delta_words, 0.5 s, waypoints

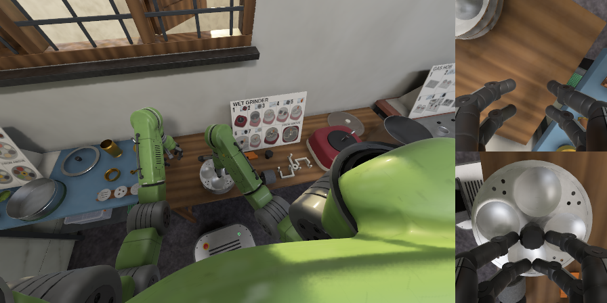R -28 653 310, 0 100 0, -21 0 98, 31, tips 19 -22 146, 18 25 147, -18 8 141, -18 -7 141. L -263 622 349, 1 100 0, -80 0 -60, 37, tips 18 26 146, 18 -27 147, -18 -27 147, -18 27 147. Base. Camera 783, 0 85 53, 100 0 0

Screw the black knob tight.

R left 14 away 14 ccw 65 open 7t500496501i500502500m500518504r500482504 L right 0 open 1t500500500i500500500m500500500r500499500 B500500500
